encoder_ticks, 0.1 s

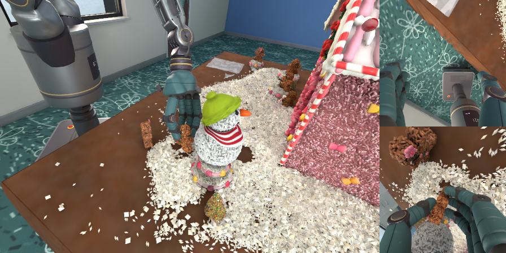R joints 3 49 -35 98 -49 27 -28, 621 -655 837, -3 -49 -87, 67 64 -38, 32, tips 0 -34 231, 37 16 234, 0 26 237, -37 16 233. L joints -17 33 -25 91 -8 58 90, 715 266 1084, 0 0 -100, 0 -100 0, 202, tips 0 120 232, 37 -117 234, 0 -117 234, -37 -117 234. Torso joints 109. Camera 529 -1196 1307, 17 76 -62, 98 -17 6
2080,2608,1653,3162,1494,2350,1734,32,0,-34,231,37,16,234,0,26,237,-37,16,233,1852,2419,1765,3082,1954,2705,3077,202,0,120,232,37,-117,234,0,-117,234,-37,-117,234,109

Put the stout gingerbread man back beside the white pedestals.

2079,2613,1658,3152,1499,2357,1734,17,0,-28,230,37,16,234,0,15,233,-37,16,234,1852,2419,1765,3082,1954,2705,3077,202,0,120,232,37,-117,234,0,-117,234,-37,-117,234,109
